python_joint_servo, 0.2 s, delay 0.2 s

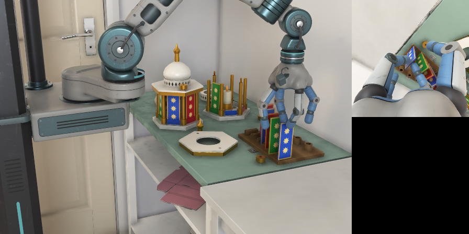R joints 66 -46 35 92 0 54 -106, 532 -299 886, 0 0 -100, 7 100 0, 8, tips 0 -14 158, 64 0 158, 0 13 157, -64 0 157. Torso joints 583. Base. Camera -173 -1286 1304, 34 88 -33, 93 -37 -1
arm.servo_j([1.145, -0.798, 0.609, 1.602, 0.006, 0.935, -1.854])
arm.gripper.move(0.008)
arm.move_thumb(0.000, -0.014, 0.158)
arm.move_index(0.064, 0.000, 0.158)
arm.move_middle(0.000, 0.013, 0.157)
arm.move_ring(-0.064, 0.000, 0.157)
torso.move(0.583)
base.move(0.000, 0.000, 0.000)

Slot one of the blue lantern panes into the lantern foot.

arm.servo_j([1.145, -0.800, 0.613, 1.606, 0.006, 0.927, -1.852])
arm.move_ring(-0.063, 0.000, 0.157)
